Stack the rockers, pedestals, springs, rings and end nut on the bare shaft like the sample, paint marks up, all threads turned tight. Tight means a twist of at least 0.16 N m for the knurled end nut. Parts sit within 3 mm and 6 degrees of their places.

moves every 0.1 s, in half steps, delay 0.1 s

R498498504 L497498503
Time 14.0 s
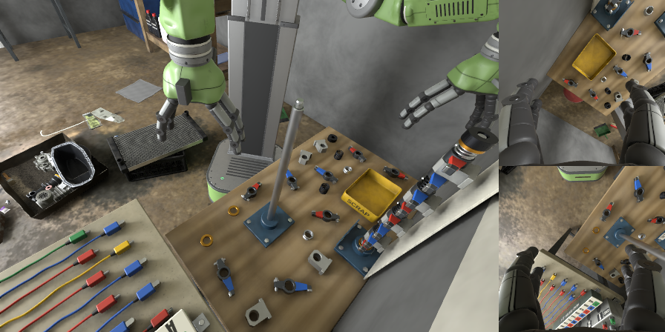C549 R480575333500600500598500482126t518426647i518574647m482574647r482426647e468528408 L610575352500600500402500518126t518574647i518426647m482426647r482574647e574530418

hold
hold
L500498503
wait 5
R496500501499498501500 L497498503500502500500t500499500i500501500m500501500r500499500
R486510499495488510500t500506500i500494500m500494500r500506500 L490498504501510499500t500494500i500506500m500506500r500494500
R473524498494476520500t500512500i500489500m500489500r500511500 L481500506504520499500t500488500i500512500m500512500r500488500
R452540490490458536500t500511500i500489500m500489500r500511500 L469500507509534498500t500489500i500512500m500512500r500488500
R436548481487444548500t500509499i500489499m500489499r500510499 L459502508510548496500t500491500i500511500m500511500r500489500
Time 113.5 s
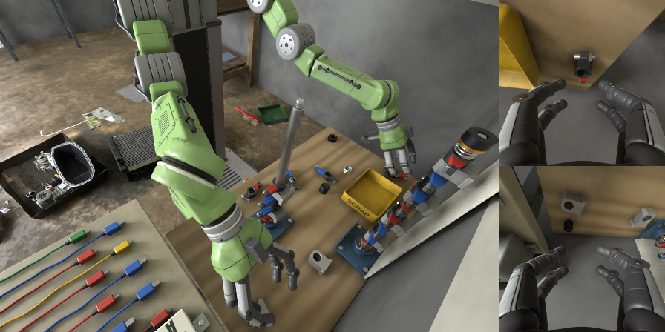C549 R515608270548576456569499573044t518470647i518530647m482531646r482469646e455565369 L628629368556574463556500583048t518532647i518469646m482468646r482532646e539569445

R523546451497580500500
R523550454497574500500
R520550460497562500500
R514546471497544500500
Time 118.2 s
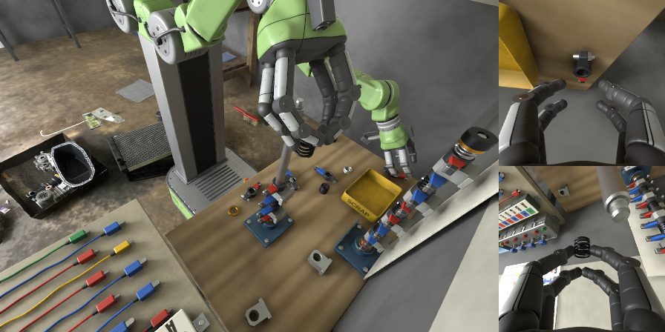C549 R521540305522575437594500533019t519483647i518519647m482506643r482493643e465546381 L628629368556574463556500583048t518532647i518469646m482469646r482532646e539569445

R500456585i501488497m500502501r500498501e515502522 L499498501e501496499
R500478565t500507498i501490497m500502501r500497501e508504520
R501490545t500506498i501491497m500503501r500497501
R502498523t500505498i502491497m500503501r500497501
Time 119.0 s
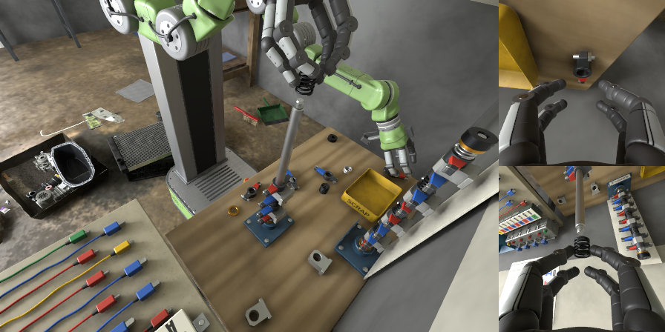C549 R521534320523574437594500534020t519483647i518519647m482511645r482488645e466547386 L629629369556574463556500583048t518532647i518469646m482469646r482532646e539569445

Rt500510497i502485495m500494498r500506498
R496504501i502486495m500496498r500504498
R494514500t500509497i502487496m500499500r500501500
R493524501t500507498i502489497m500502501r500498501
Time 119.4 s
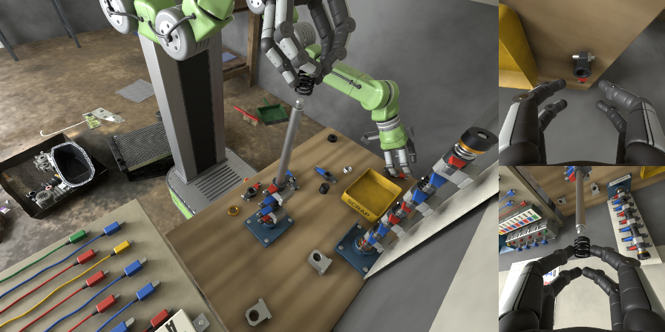C549 R521534320523574437594500534019t519483647i518519647m482507643r482492643e466547386 L629629369556574463556500583048t518532647i518469646m482469646r482532646e539569445

R496526501t500506498i502491497m500504501r500496501
R497526503499500501500t500505499i502493498m500505502r500495502
R499526501t500504499i502494498m500505502r500495502
R499532501i502495498m500504501r500496501
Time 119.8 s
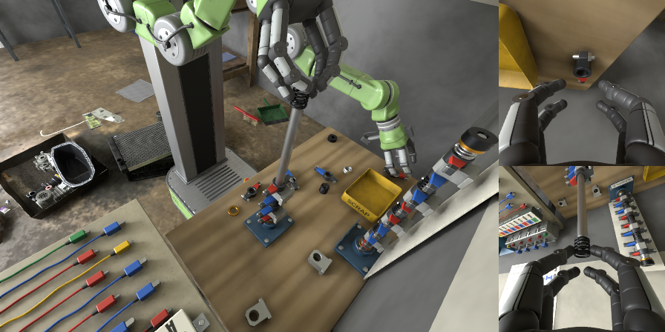C549 R520541320522574437594500534020t519482648i518519647m482512645r482488645e464552388 L629629369556574463556500583048t518532647i518469646m482469646r482532646e539569445

R499546501i502495499r500497501
R499566501t500504499i501496499m500503501r500497501
R499590501t500505498i501493498m500500499r500501500
R499610501i501492497m500498499r500502499
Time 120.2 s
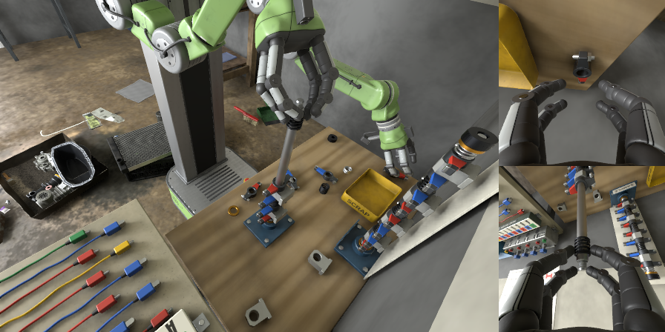C549 R520551320522574437594500534021t519483647i518520647m482514646r482485646e461557390 L629629369556574463556500583048t518532647i518469646m482469646r482532646e539569445

R497624503i502492497m500498499
R497618503t500506498i502490497m500497500r500503499
R497602503t500509497i502487496m500494498r500506498
R499578501t500510496i502486495m500493497r500507497
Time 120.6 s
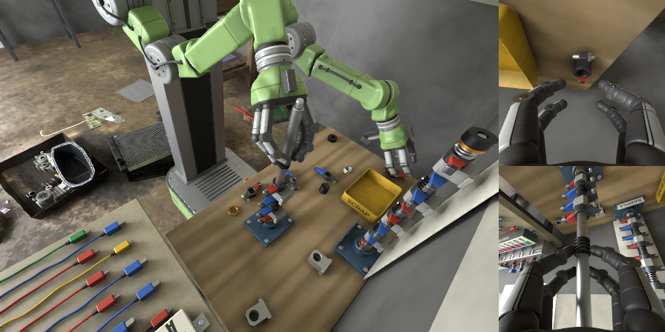C549 R520578320522574437594501534020t519483647i518519647m482511645r482488644e450569397 L629629369556574463556500583048t518532647i518469646m482468646r482532646e539569445

R499554501i502487495m500496498r500504498
R499530501t500507497i502489496m500501500r500499500
R499510501i502490497m500503502r500497502
Ri502490497
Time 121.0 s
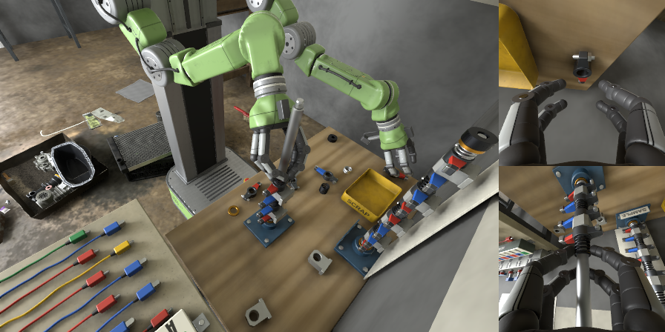C549 R520586320522574437594500534020t519483647i518519647m482508643r482491643e448571398 L629629369556574463556500583048t518532647i518469646m482469646r482532646e539569445

Rt500508497i502488496m500499500r500501500
Ri502488496
Ri502488496m500499499r500501499
Rt500506498i502492497 L499500501t500497500i500502500m500503500r500498500
Rt500502499i501497499m500501500r500499500 L499512501500498500500t500491500i500508500m500508500r500492500
R499498501501500499500t500499500i500501500 L499526501t500488500i500511500m500512500r500489500
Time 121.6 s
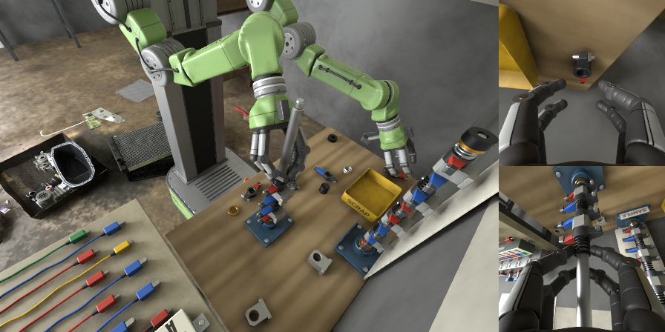C549 R520586320522574437594500534021t519483647i518520647m482508643r482491643e448571398 L629630369556574463555500583042t518529647i518471646m482471647r482529646e539569445

Ri500501500m500502501r500498501 L497530503t500489500i500511500m500511500r500489500
R499496501t500498500i500502500m500503501r500497501 L497524503t500492497i500511497m500511497r500489497
R497482503t500498500i500502500m500504501r500496501 L499512501t500482492i500526489m500526489r500474489
R496466504499498499500t500494500i500505500m500509501r500492501 Lt500472486i500539479m500536479r500464480
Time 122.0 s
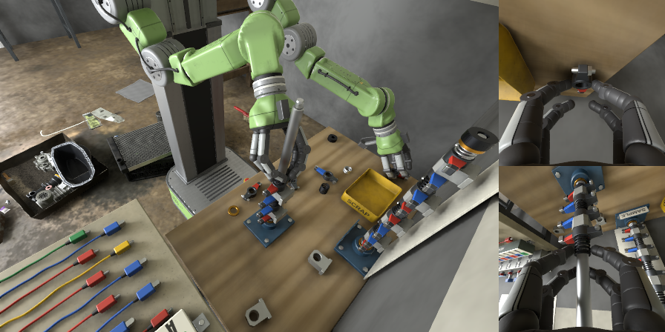C549 R520585320523575437594500534025t519481647i518522647m482511644r482488644e448570398 L629634368556574463555500584024t518520646i518480645m482488643r482513643e540569444

R486462521499494499500t500490500i500510500m500515502r500485502 L497502503501500501500t500472486i500538479m500530482
R472468540497490500500t500486500i500514500m500520502r500480502 Lt500472487i500537480m500522488r500479488
R455476558496488498500t500484499i500516499m500522501r500479501 Lt500475489i500534483m500519490r500482491
R442484561496490498500i500511500r500485501 L496498504t500477490i500532485m500516492r500484492
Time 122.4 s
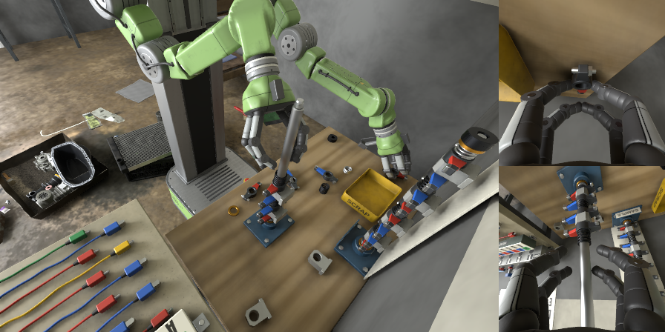C549 R517578325526573437592500539048t519468647i518532647m482527646r482472646e445570400 L629635369556574463555500584022t518518645i518481645m482495640r482505640e540569444

R436494540496502498500t500494500i500505500r500491500 L493484501500502500500t501479491i500530487m500514493r500486493
R433504507497516500500i500501500m500504500 L489466497500506500500t501481492i500527488m500512494r500488494
R438514468497534500500 L479440486500514500500t500483494i500525490m500510496r500490496
R443522438500546500500e522508491 L461426479500524500500t500484494i500524491m500508496r500492497
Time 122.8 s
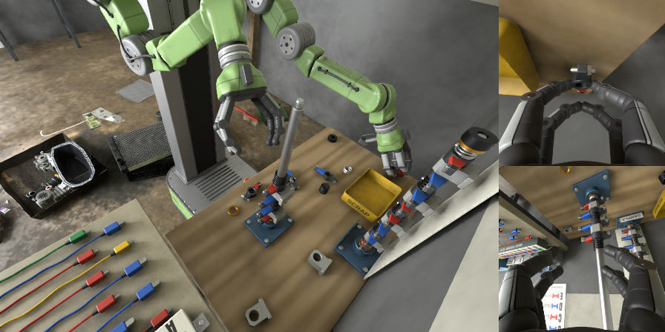C549 R502578329522571433595500530064t519460647i518540647m482539646r482461647e432570409 L626628368554575461559500581022t519519646i518480645m482495641r482506641e538569446

R458530413500548500500e548514469 L442414469500534500500t500485495i500522492m500507497r500493498
R473538397500542500500e535508476 L428410463500542500500t500486495i500520493m500505498r500495498e477500516
R501546390501524501500 L421410462499546501500t500488496i500517494m500502499r500498499
R527552391501504501500 L417412460499546501500t500490497i500514496m500500499r500500499
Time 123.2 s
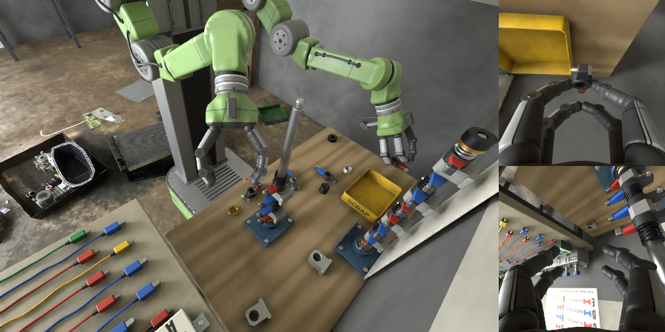C549 R496585312504572430600499504064t519460647i518540647m482540646r482460647e439571404 L614613361544575450576500565023t519519646i518480646m482494642r482507642e534568448

R545556396501484501500 L412416458500546500500t500491497i500512496m500498500r500502500
R551564401503468500500 L411418457500546500500t500492497i500510497m500497501r500503501
R545572407501460499500 L408418457500544500500t500493498m500497502r500503502
R535578411501458499500 L408416457499544501500t500492497m500498501r500502501
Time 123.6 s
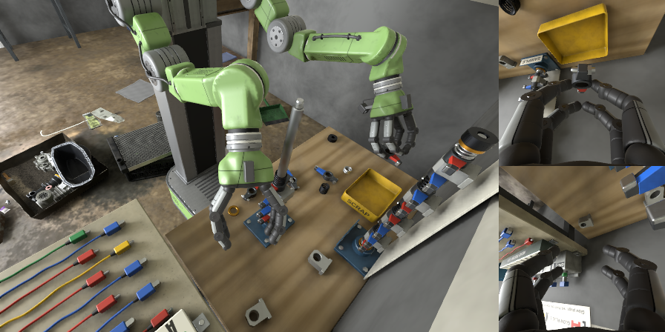C549 R505598290512574433598500517064t519460647i518540647m482540646r482460647e450571392 L596597352526574438592500538024t519519647i518479646m482492642r482509642e531566449

R523586413500458500500 L408414457500544503500i500512496m500501500r500499500
R515588418499462499500 L411412457500544503500m500500499r500499500
R507586434500470497500 L414412454500542500500
R503574451499478499500 L414410454500542500500
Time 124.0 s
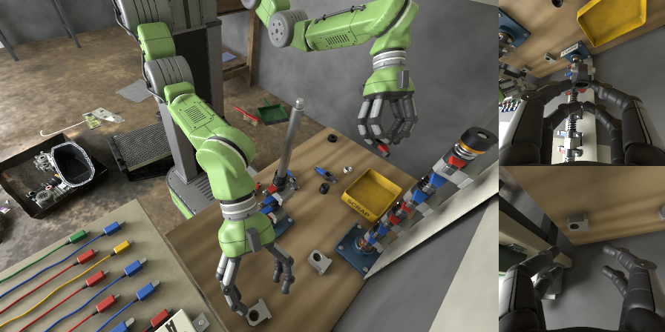C549 R511618271530575441589500545064t519460647i518540647m482540646r482460647e455572377 L575577342504574433600500506024t519520647i518480646m482491643r482509643e531559443

R504556472499486499500 L415408456499542501500
R503538486 L418406456500544503500t500491497i500513496m500501500r500499499
R503518497e505510490 L418406459501544501500m500502500
L415406458500544500500t500490497
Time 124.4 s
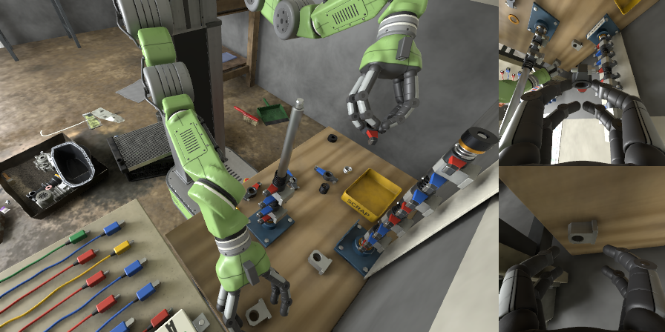C549 R511627267534574442586499550064t519460647i518540647m482540646r482460647e456572372 L557559332484575435597500476024t519519647i518480646m482492642r482508643e534548432

L412412458499544501500
L410416461499544501500
L404426467500544500500t500492497i500512496m500499500r500501500
L399436471500544500500t500493498i501511497m500497501r500503501
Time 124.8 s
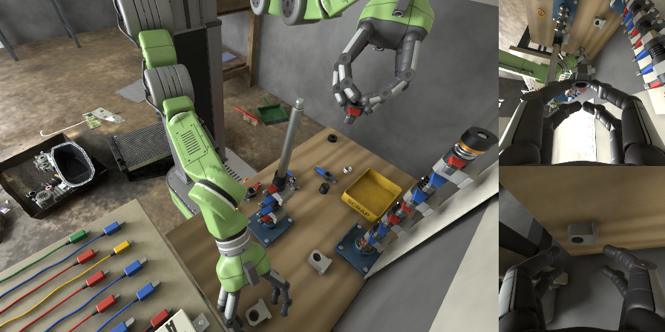C549 R512628267534574442586499550064t519460647i518540647m482540646r482460647e456573372 L540544324467574442587500450024t519519647i518479646m482493642r482508642e534538423

L406454481500540500500t500494498i501509497m500496501
L418470488499534501500i501509497r500503501
L439484496499524501500i501510497
L462492500500514500500t499492497i501512496m500502500r500499500
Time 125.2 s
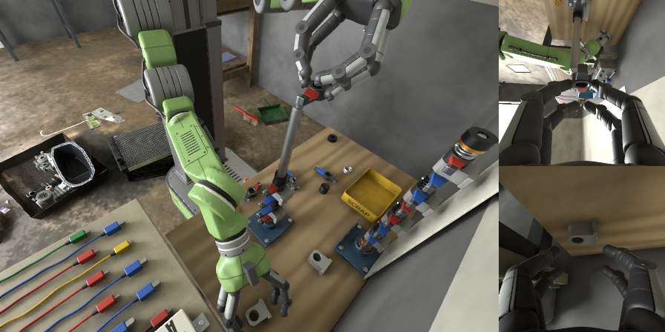C549 R511628267534574442586499550064t519460647i518540647m482540646r482460647e455573372 L522536320453574453570500429024t519520647i518479646m482489643r482511643e531528414

L481496504500506500500t499491497i501514496m500504499r500497499
Lt500490497i501514495r500496499
Lt500491497i501514495
Lt500492497i501512496m500499500r500500501
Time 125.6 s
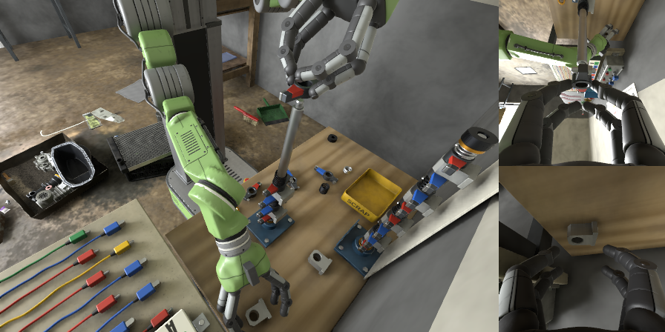C549 R512628267534574442586499550064t519460647i518540647m482540646r482460647e455573372 L518536320451575455567500426024t518519647i518480646m482492643r482508642e529527413

Lt500493497i501510497m500497501r500503501
Lt500494498i501508498m500496502r500505502
L500498506t500495498i501507498m500496502
Lt500493498i501510497m500499500r500501500
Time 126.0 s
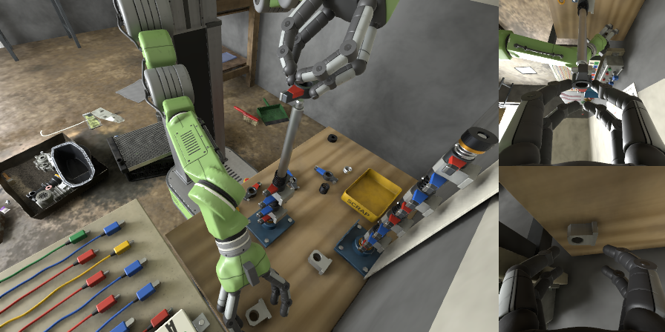C549 R511628267534574442586499550064t519460647i518540647m482540646r482460647e456573372 L518536320451575455567500426024t518520647i518479647m482489644r482512644e529527413

Li501511496m500502499r500498499
Lt500491497i501512495m500503498r500497498
L501498504i501513496m500503499r500497499
Li501513496
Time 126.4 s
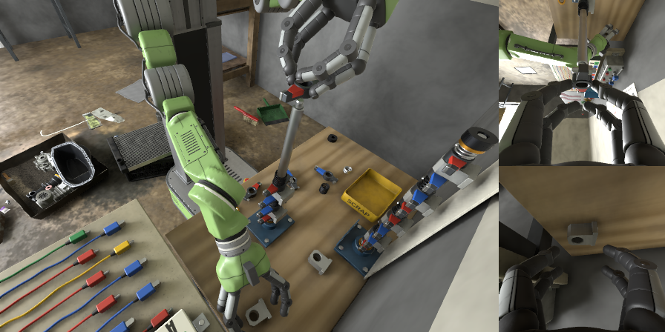C549 R511628267534574442586499550064t519460647i518540647m482540646r482460647e456573372 L518536320451575455567500426024t518520647i518480646m482491643r482510643e529527413

L500504503t500490496i501514495m500503499r500497499
L499514501
L497522503t500491497i501513496m500501500r500499500
L498526504i501512496m500499500r500501500
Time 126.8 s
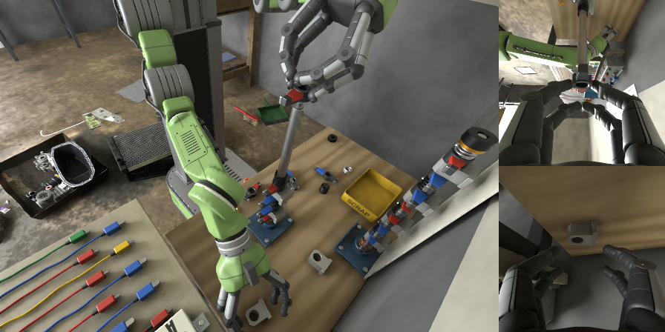C549 R511628267534574442586499550064t519460647i518540647m482540646r482460647e456573372 L518538320451574455568500426024t518519646i518480646m482493642r482508642e529528413

L498528504
L500528503t500492497r500501500
L500540503500502500500
L501560504t500491497i501513496
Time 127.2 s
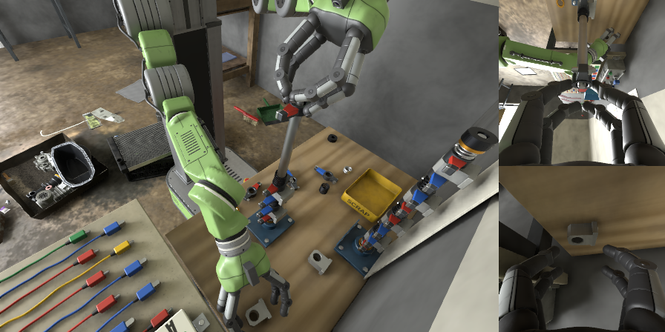C549 R511628267534574442586499550064t519460647i518540647m482540646r482460647e456573372 L518544320451575455567500426024t518520646i518480646m482492642r482509642e529532414

L501586504t500490497i501514496m500502500r500498500
L501610504t500489496i501515495m500502499r500497499
L500616503r500498499
L500606503t500491497i501514495m500501500r500501500
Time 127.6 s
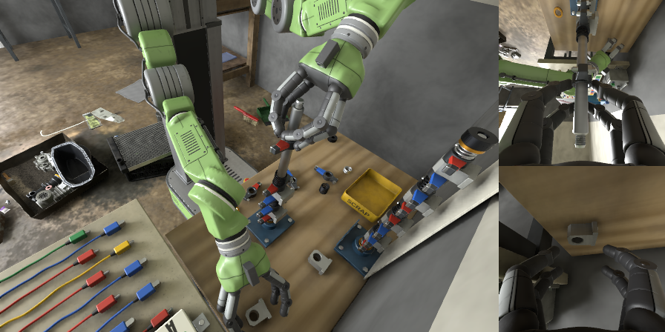C549 R511628267534574442586499550064t519460647i518540647m482540646r482460647e455573372 L518564320450575456567500425024t518519646i518480646m482493642r482508642e528541417

L498584504t500492498i501512496m500498501r500502501
L500556506r500502501
L501532504m500498501
Lt500493498i500510497m500497501r500502501
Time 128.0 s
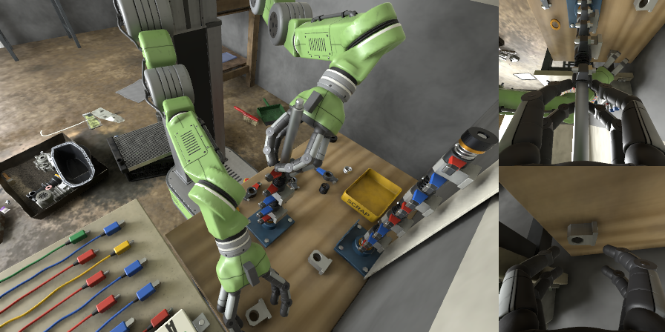C549 R512628267534574442586499550064t519460647i518540647m482540646r482460647e455573372 L518580320450575456567500425024t518520647i518480646m482492643r482509643e527550420

L500500503t500494498i500508497m500496501r500504501
Lt500495498i500507498m500496501r500505501
Lt500496498i500506498m500496501r500504501
R501504501t500506500i500494500m500494500r500506500 Lt500498499i500503499m500499500r500501500
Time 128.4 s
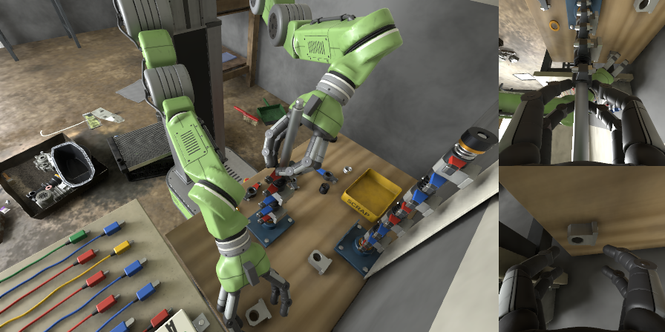C549 R511628267534574442586499550064t519460647i518540647m482540646r482460647e455573372 L518581320450575456567500426024t518520647i518479646m482488644r482513644e527551420

R501520501500500503500t500511500i500489500m500489500r500511500 L500496503t500499500i500501500m500502499r500497499
R501528501t500512500i500488500m500488500r500512500 Lt500501500i500499500m500502499r500498499
R501526504t500504499i500494499m500494499r500506499 Lt500501500i500499500m500500499r500499500
R500518506t500514496i500479494m500480495r500521494 L500488503500502500500t500502500i500498500m500498500r500502500
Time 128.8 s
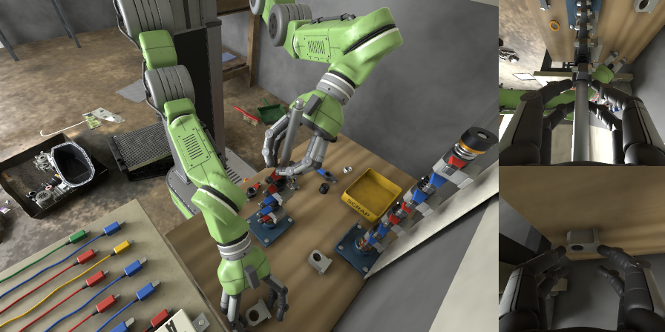C549 R512633267533575442586500550044t519470647i518530647m482529646r482471646e456573371 L518580320450575456567500426028t518521647i518478647m482489643r482512643e527551420

R500508503t500525491i500465486m500467487r500533487 L500474503t500503500i500497500m500497501r500503501
Rt500532486i500457479m500461480r500539480 L505464509500504500500t500508500i500492500m500488502r500512502
Rt500528489i500461483m500477489r500522489 L515462522500506500500t500512500i500487500m500481503r500519503
Rt500526492i500465487m500491498r500509498 L531476539499510501500t500515500i500483500m500477503r500523502
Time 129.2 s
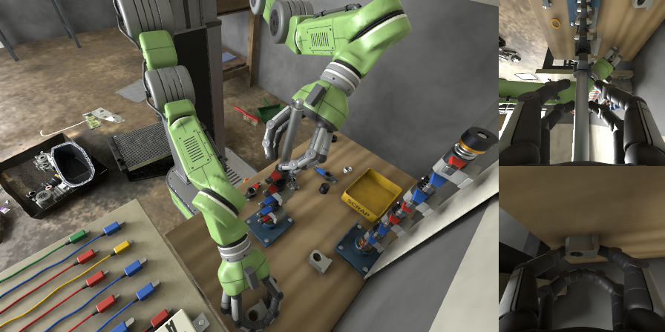C549 R512634267533575442586500550039t519473646i518528646m482505638r482495638e456574371 L519574321449575457565500424043t518529647i518471647m482478645r482522646e528548420

Rt500519495i500474492m500499502r500501502 L545500554499516501500t500516500i500482500m500477502r500523501
R501488504t500514497i500479495m500504503r500496503 L553532563500518500500t500517499i500481500m500478500r500521500
R501472504t500511497i500484496m500508503r500492503 L554562564500518500500t500518500i500481500m500479500r500520500
R502442509t500508498i500487497m500510503r500490503 L548586567501520501500t500514500i500486500m500484500r500516500
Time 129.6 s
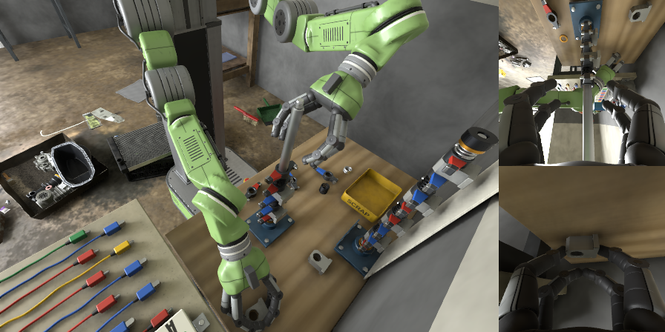C549 R512633267533575443586500550040t519472646i518529646m482508641r482492641e456574371 L527578332445574461557500418080t518547647i518451647m482454647r482546647e531549424

R502412517500502500500t500507498i500490498m500510503r500490503 L543598570501522501500t500508500i500493500
R504388531500504500500t500506499i500492499m500509503r500491503 L534602569501524499500i500498499
R505372544500508500500t500505499i500493499m500507502r500493502 L526606569501526499500
R505366550500512500500t500506499i500492499m500503501r500497501 L519606567500526500500
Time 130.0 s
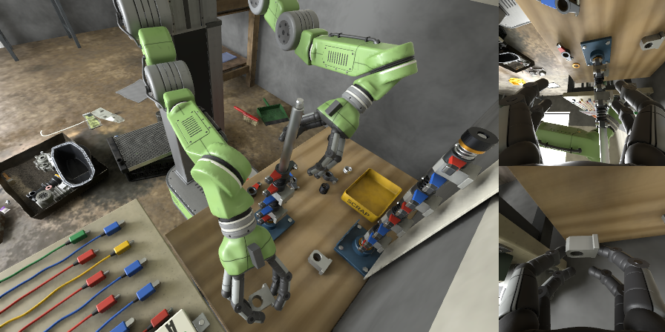C549 R512614272532575442587500549042t519472647i518530647m482519645r482481645e455572375 L535598345439574471543500410100t518558647i518442647m482442647r482558647e535557430

R508362550501514501500t500507499i500490498m500500499r500501500 L514606566500524500500
R508362547501516501500t500509498i500486497m500496499r500504499e517474501 L509598554499518499500e504516507
R510358543503518500500m500496499r500504499e526468490 L503588538500512497500
R510360540503518500500t500508498i500488497m500498500r500502499 L495568524501506499500
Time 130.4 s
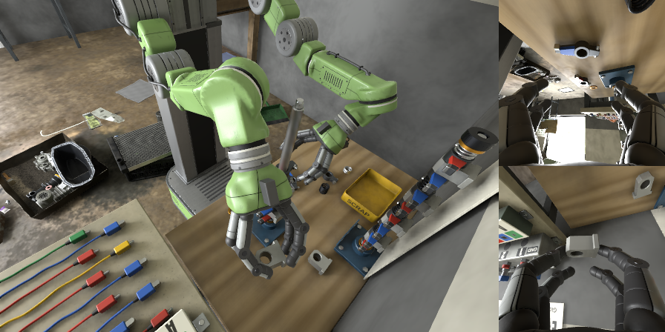C549 R514583283525575438593500538041t519472647i518529647m482518645r482482645e457567379 L538622358435574481528500404101t518558647i518441646m482442647r482558647e536563434

R511360541501518501500t500506499i500490498m500502501r500498501 L493548510
R512360549501518501500t500505499i500492498m500504501r500496501 L494528503
R516362559501520499500t500504499i500493498m500505501r500495501 L496510501499500499500
R520374574500522500500i500494499m500504501r500496501
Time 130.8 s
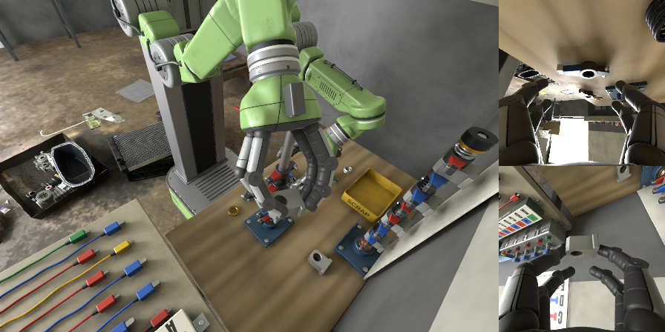C549 R516558291518575437596500527042t519472647i518529647m482520645r482480645e463559377 L537629359435574482527501404101t518558647i518441646m482442647r482558647e536565434

R521388590500524500500t500504499m500503501r500497501
R522412600500524500500t500507498i500490498m500498499r500502499
R522438600500522500500t500509498i500487497m500495498r500505498
R518464584499516501500m500494498r500506498
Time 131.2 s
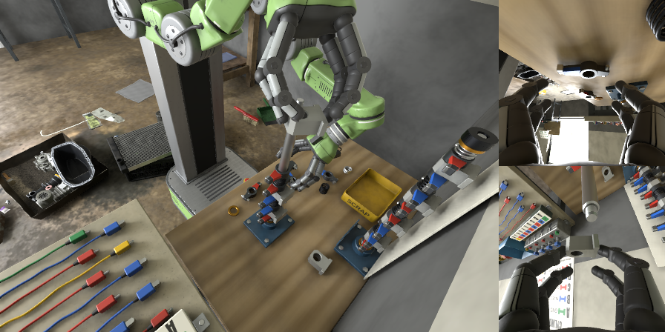C549 R520537311506575434600500510041t519472647i518529647m482521645r482479645e472545382 L537629359435574482527500404101t518558647i518441646m482442647r482558647e536565434

R512482560500512500500i500487497
R506494536t500508498m500499500r500501500
Rt500507499i500489498m500501501r500498501
R498498504t500505499i500491498m500504501r500496501
